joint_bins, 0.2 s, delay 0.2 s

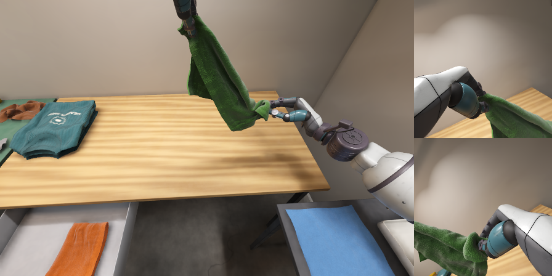R joints 23 63 -22 116 137 -7 0, 646 -228 1097, 23 96 -17, 96 -20 17, 1, tips 22 52 151, 25 75 155, 6 71 153. L joints 151 43 -115 126 62 -61 99, 650 41 1360, 33 -22 -92, -94 -2 -33, 0, tips 23 -48 154, 32 -64 155, 11 -63 155. Torso joints 526. Base. Head 0 49. Camera 159 0 1498, 66 0 -75, 0 -100 0

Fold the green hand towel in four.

142 127 100 133 134 153 131 0 128 128 128 128 128 128 128 128 128 133 119 128 128 125 115 127 0 128 128 128 128 128 128 128 128 128 128 128 128 128 128 128
